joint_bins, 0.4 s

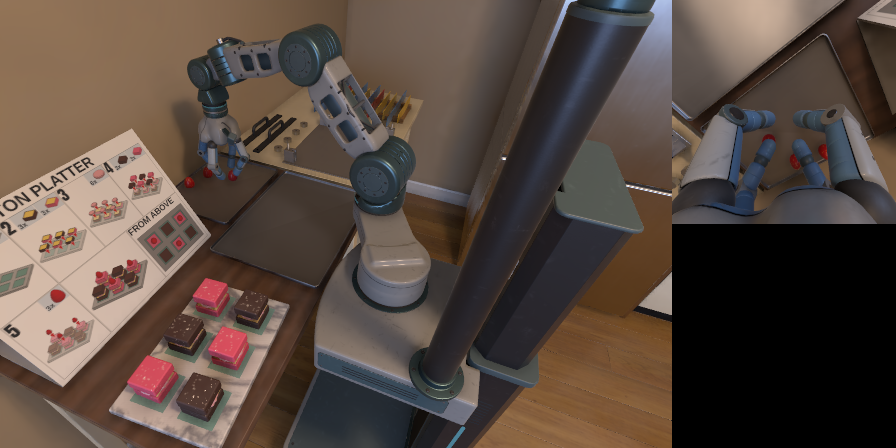R joints 62 -55 35 80 -1 66 -16, 587 -203 88, -1 1 -100, 99 16 -1, 39, tips 0 -29 158, 30 0 158, 0 29 158, -29 0 157. Torso joints 578. Base. Camera 19 500 645, 24 -72 -66, -93 -36 5

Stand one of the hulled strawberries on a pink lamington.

114 164 158 89 130 137 102 63 128 128 128 128 128 128 128 128 128 128 128 128 128 128 128 128
